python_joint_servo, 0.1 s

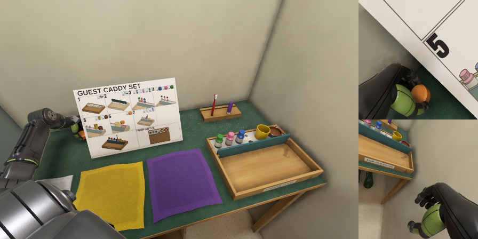R joints 2 54 24 125 64 -93 5, 385 -380 196, -1 -3 -100, 97 24 -1, 42, tips 15 18 124, 21 75 125, 4 75 125, -12 76 122, -28 78 109. L joints -10 52 41 65 57 -59 -16, 324 728 26, 3 -3 -100, -86 -51 -1, 41, tips 16 -18 125, 21 -72 125, 4 -75 125, -13 -67 121, -28 -90 109. Torso joints 433. Base. Head 30 42. Camera 93 43 609, 64 37 -67, 50 -87 0
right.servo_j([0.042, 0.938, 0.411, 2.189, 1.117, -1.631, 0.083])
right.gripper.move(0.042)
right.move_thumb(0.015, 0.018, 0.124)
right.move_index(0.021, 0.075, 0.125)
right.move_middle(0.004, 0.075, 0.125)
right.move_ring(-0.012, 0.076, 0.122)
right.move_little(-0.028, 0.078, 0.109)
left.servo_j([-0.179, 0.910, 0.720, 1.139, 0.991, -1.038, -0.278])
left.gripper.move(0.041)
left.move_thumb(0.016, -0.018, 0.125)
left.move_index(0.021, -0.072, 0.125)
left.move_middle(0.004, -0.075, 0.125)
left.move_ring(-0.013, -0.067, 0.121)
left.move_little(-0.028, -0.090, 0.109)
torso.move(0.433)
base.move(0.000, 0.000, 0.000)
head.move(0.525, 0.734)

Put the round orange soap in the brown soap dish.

right.move_thumb(0.015, 0.017, 0.124)
right.move_middle(0.004, 0.076, 0.125)
left.servo_j([-0.182, 0.913, 0.723, 1.146, 0.991, -1.045, -0.273])
left.gripper.move(0.026)
left.move_thumb(0.016, -0.031, 0.123)
left.move_index(0.021, -0.065, 0.124)
left.move_middle(0.004, -0.070, 0.124)
base.move(0.000, 0.000, 0.001)
head.move(0.524, 0.734)
